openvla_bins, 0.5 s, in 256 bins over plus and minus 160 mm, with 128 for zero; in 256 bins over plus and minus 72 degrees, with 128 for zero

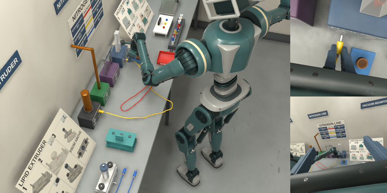R 516 -695 1662, -100 2 9, 4 -78 62, 110. L -98 -238 2064, -31 52 79, 28 -74 61, 12. Base. Camera 1497, -1 -64 -77

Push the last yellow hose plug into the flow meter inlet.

128 128 128 128 128 128 255 119 129 133 128 128 128 0 128 128 128
